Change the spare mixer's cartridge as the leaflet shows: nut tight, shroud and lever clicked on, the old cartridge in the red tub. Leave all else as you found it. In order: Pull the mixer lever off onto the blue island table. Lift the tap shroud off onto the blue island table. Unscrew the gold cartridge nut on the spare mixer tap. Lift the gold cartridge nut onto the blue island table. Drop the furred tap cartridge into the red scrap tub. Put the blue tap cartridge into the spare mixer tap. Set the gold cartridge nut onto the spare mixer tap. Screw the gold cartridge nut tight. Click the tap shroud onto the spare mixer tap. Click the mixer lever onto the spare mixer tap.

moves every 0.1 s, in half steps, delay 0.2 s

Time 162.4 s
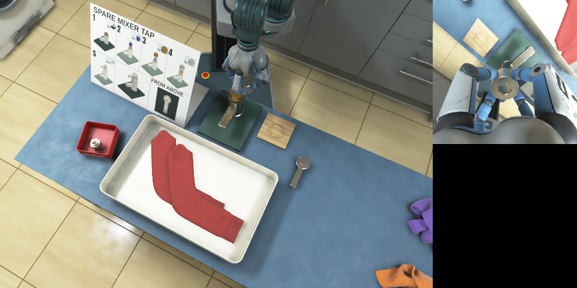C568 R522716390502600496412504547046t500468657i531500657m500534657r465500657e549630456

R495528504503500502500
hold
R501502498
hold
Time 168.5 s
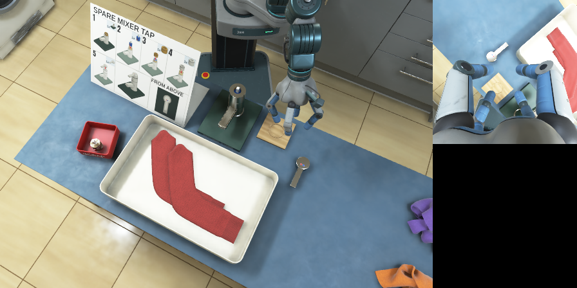C568 R562716352505595469406515529068t500457657i543500657m500544657r456500658e558636438

R546564456528462509500
R534586467522458507500
R522602478514458504500
R513606487507460500500
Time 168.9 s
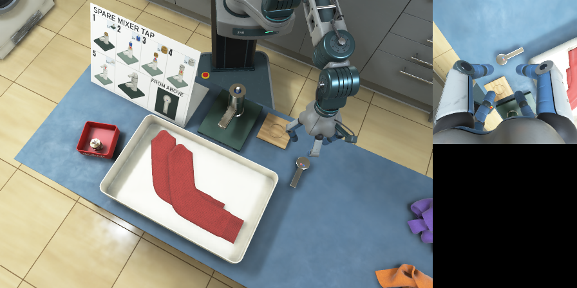C568 R574726342501600495400501505068t500457657i543500657m500544657r456500658e562652414

R506598494503466499500
R499586497500472500500
R500564500498480499500
R498542499498486499500
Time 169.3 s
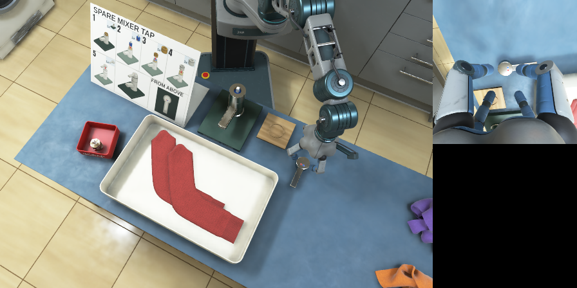C568 R576747340499600501402500478068t500457657i543500657m500544657r456500658e563661406

R498520499
R500506500498498499500
hold
hold
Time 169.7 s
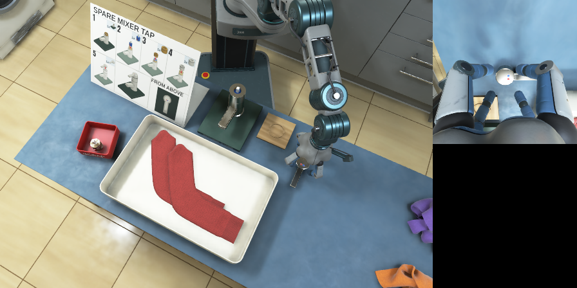C568 R576755340500600501405500470068t500457657i543500657m500544657r456500658e563663405

hold
R500520500t500499500r501500500
R500538500500502500500t500504499i493500498m500492498r508500498
R500542500t500503500i498500500m500497500r503500500
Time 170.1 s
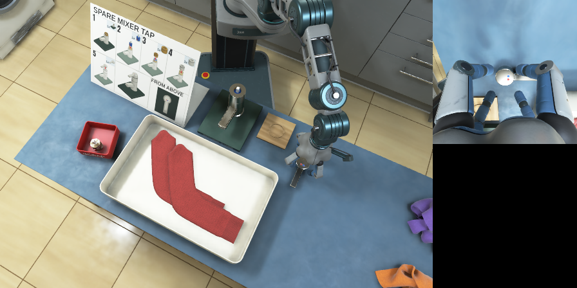C568 R576756340500600500405500470068t500456657i543500657m500544657r456500658e563663405

R498532499t500506499i490500498m500490498r511500497
R500518500t500499501i502500501m500501501r499500501
R500508500t500499501i502500501r497500501
hold
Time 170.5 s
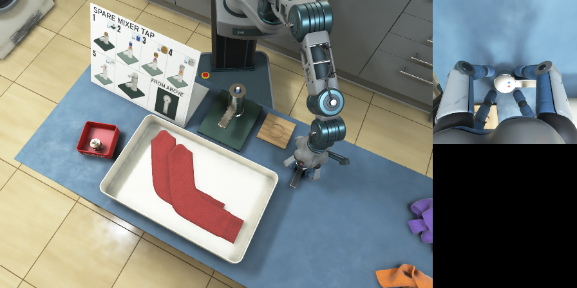C568 R576763340500600500404500471057t500461656i537500656m500537656r464500656e563667403

hold
hold
Rt500505500i496500500m500495500r505500500
hold
Rt500505500i496500500
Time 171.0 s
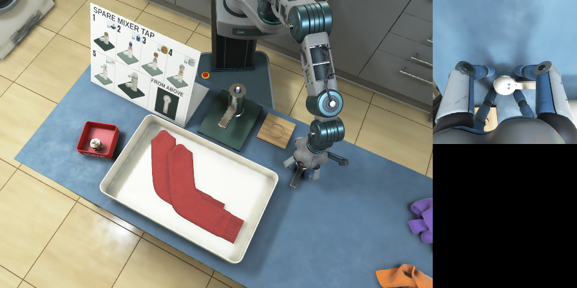C568 R576763340500600500404500471062t500459657i540500657m500540657r460500657e563667403

Rt500505500i496500500m500495500r505500500
Rt500505500i496500500r505500500
Rt500505500i496500500m500496500r505500500
Rt500505500i496500500m500495500r505500500
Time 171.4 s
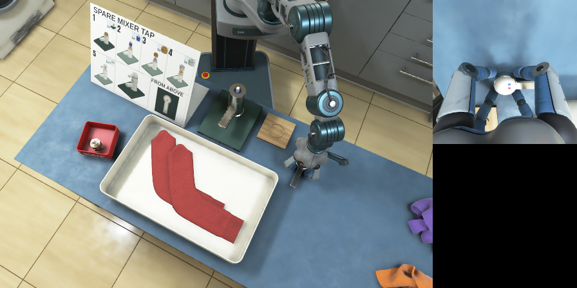C568 R576763340500600500404500471047t500467657i535500657m500533657r467500657e563667403

Rt500505500i496500500r505500500
Rt500501500i499500500m500499500r501500500
Rt500511495i484500494m500483493r517500493
Rt500521489i469500484m500468483r532500483
Rt500528484i459500475m500458474r541500474
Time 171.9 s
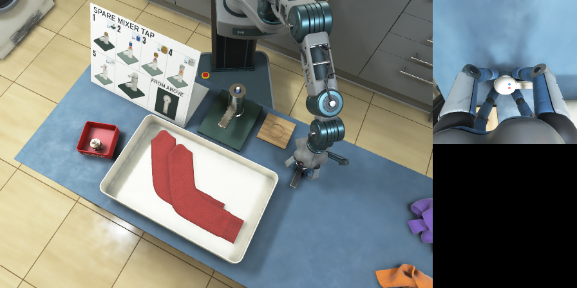C568 R576763340500600500404500471041t500470657i531500657m500531657r470500657e563667403

R500490500t500527486m500459475
R500470500i461500476r539500476
R500440500t500525487
R500412500
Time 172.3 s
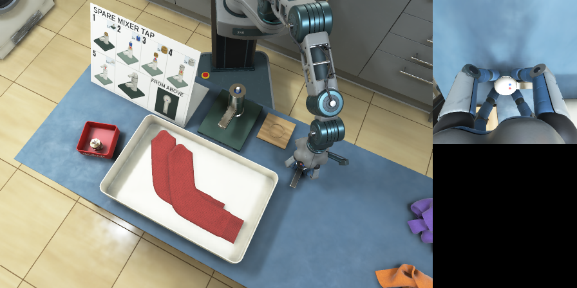C568 R576759340500600500404500471039t500472656i531500657m500531657r472500657e563665404

R500396500
R497390501
R492390504496500499500
R488390511493500500500e494452542
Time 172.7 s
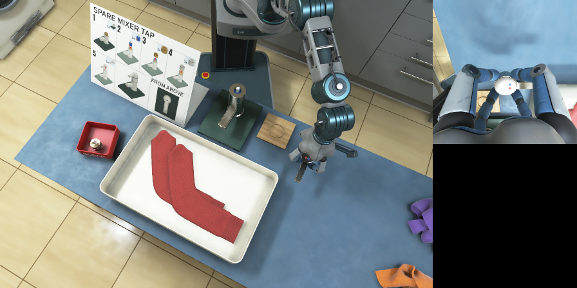C568 R576741340500600500404500471039t500472656i530500657m500531657r472500657e562657408

R481396521487500498500e494444556
R471408529481500497500e488434576
R462430535476500496500e484434588
R457456539474500495500e485442594
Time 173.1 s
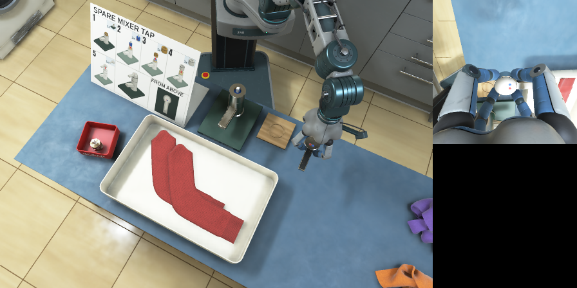C568 R572719343502599490404499471039t500472656i530500657m500531657r472500657e560645421

R454480544472500496500e486450599
R447492551469500496500
R436498560467500495500
R424502570470500494500
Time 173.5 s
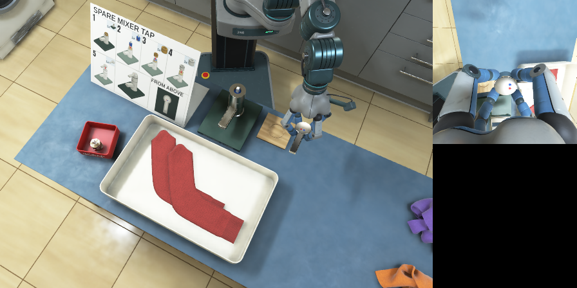C568 R562713352505595469404496471039t500472656i530500657m500530657r472500657e557634442

R420502576479500498500
R417502577
R419502574506500502500
R421502568522500503500
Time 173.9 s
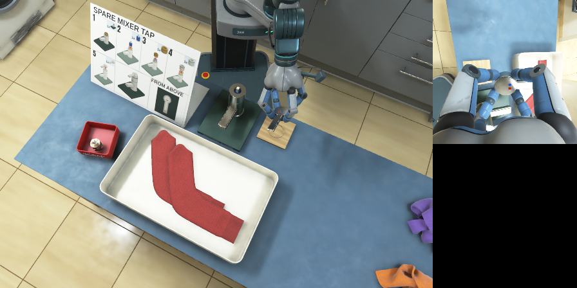C568 R546713367507588453404493472039t500472656i530500657m500530657r472500657e555629463

R426502561533500505500
R434500552539500507500i460501476m501459474r539501476
R442502548542502506500
R447506544540502505500i460501476m501459474r539501476
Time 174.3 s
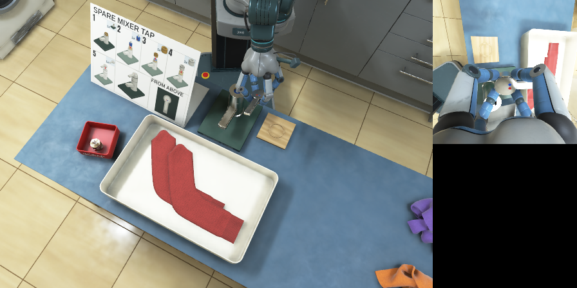C568 R531714381504595470405495471039t500472656i530500657m500530657r472500657e553629464

R453512538535500505500t500525488i460501476m501459474r539501476
R462518532530500506500i460501476m501459474r539501476
R473522523521500504500i460501476m501459474r539501476
R484526513512500503500i460501476m501459474r539501476
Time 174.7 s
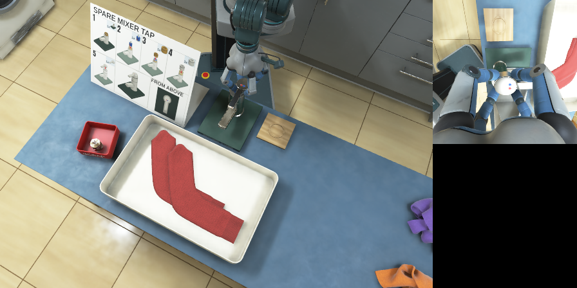C568 R521716390501600494405499470039t500472656i530500657m500530657r472500657e548629457

R493522507506500502500i460501476m501459474r539501476
R499512502i460502476m501459474r539502476
Ri460502476m501459474r539502476
Ri460502475m501459474r539502476
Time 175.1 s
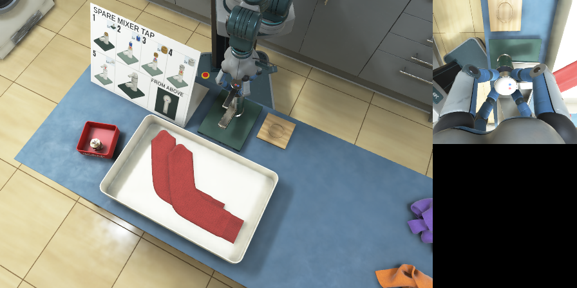C568 R519721392500600500405500470039t500472656i530500657m500530657r472500657e546630454

Ri460502475m501459474r539502476
Ri460502475m501459474r539502476
Ri460502475m501459474r539502476
Ri460502475m501459474r538502476
Ri460502475m501459474r538502476
Ri460502475m501459474r539502476
R500500500500502500500i460502475m501459474r539502476
R499500502500504500500t500524488i460502475m501459474r538502476
R501500503500504500500i460502475m501459474r538502476
R501502503i460502475m501459474r538502476
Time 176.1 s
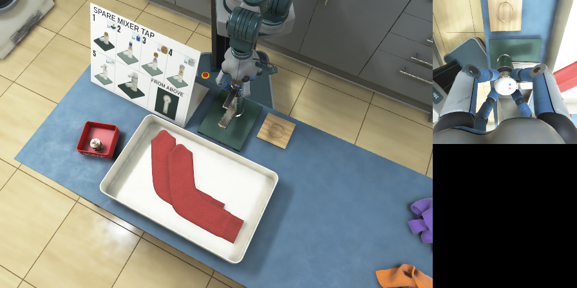C568 R519721392500600500404500471039t500472656i530500657m500530657r472500657e546630453

R502510501500502500500i460502475m501459474r538502476
R500518500i460502475m501459473r538502476
R500522500i460502475m501459473r538502476
R500522500i460502475m501459473r538502476
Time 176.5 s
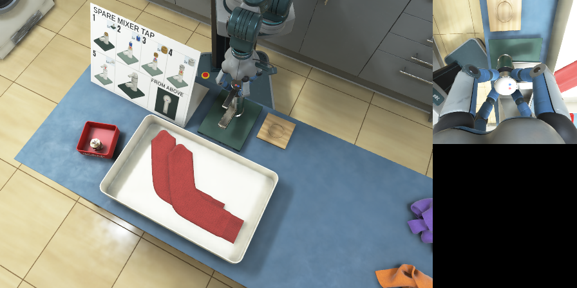C568 R520722392500600500404500473039t500472656i530500657m500530657r472500657e546630453

R500520500i460502475m501459474r538502476
R500522500i460502475m501459474r538502476
R500524500i460502475m501459474r538502476
R500520500t500526486i461500477m500460476r539500476
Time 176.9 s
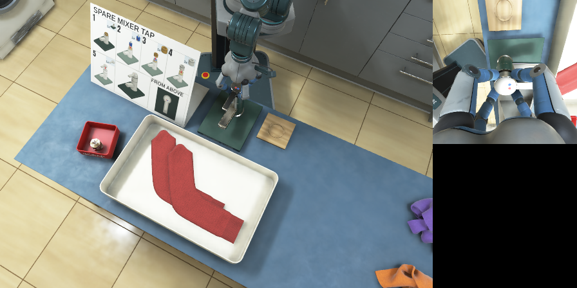C568 R519725392500600499404500473039t500471656i530500656m500530657r472500656e546630452

R500512500
R500502500
R500498500
R500494500
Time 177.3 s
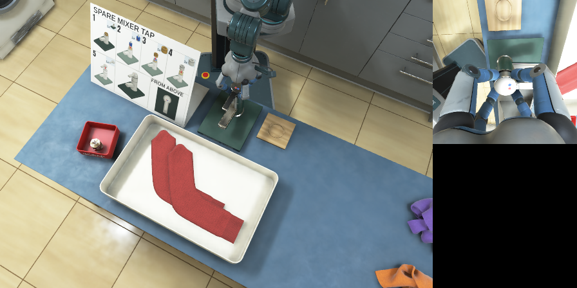C568 R519725392500600499404499473039t500471656i530500656m500530657r472500656e546630452

hold
R500494500
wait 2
R500496500t500514494i479500490m500478490r521500490
R500498500t500501500i501500500m500500499r501500500
Rt500498500i502500500m500502500r498500500
R500500500t500496500i504500500m500504500r496500500
R500500500t500489500i510500500m500510500r489500500
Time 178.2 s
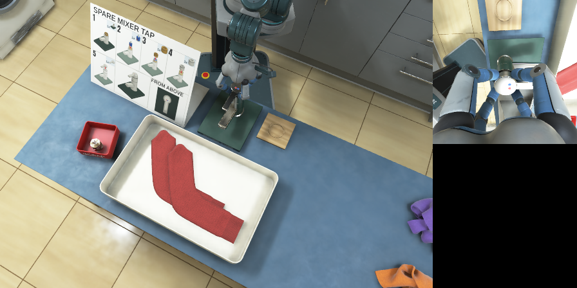C568 R520725392500600500404500473044t500470657i533500657m500533657r469500657e546630452

R499494502t500475500i523500500m500523500r474500499
R499476502t500475501i524500501m500524500r474500500
R499456502
R502430504496500499500r492500500
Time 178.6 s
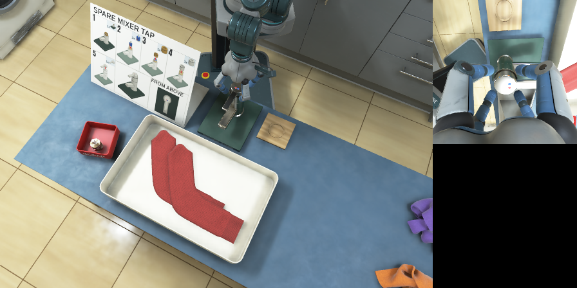C568 R519723392500600500404500473084t500447657i551500657m500551657r449500657e546630453

R506410509487500501500m500503500
R513402523467500502500
R520410538450500503500
R522432539450500503500
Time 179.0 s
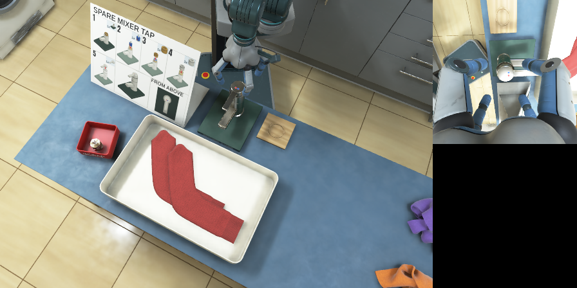C568 R521706394499599488404496473099t500441658i559500658m500559657r441500657e552629466

R518458531460500502500e593536555
R513472523466500501500
R516474523467500499500
R515478520471500500500
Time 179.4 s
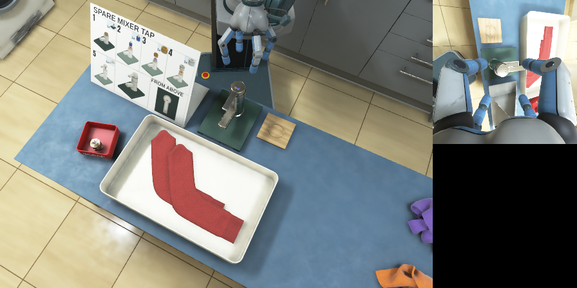C568 R525694400496590457404484476099t500441658i559500658m500559657r441500657e573637480

R512482515476500501500
R506488509484498499500
R501494506
hold
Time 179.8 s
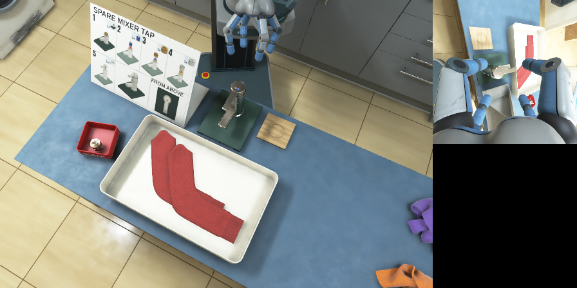C568 R527690403494581442404479480099t500441658i559500658m500559657r441500657e588641466

hold
hold
hold
hold
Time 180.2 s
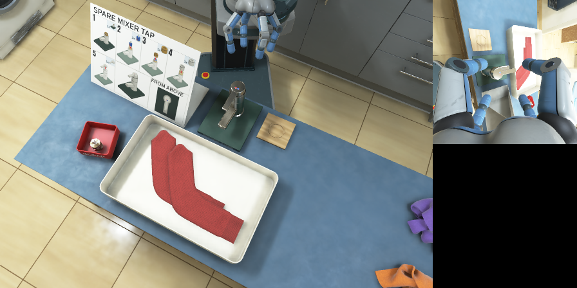C568 R527690403495581441404480479099t500441658i559500658m500559657r441500657e587640466

hold
hold
hold
hold
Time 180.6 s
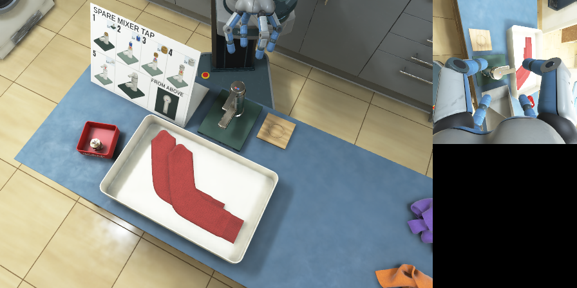C568 R527690403495581441404480479099t500441658i559500658m500559657r441500657e587640466

hold
hold
hold
hold
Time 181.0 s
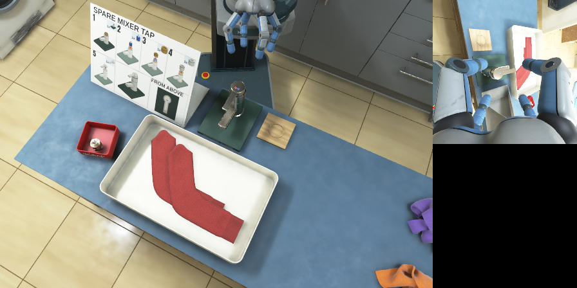C568 R527690403495581441404480479099t500441658i559500658m500559657r441500657e587640466

done
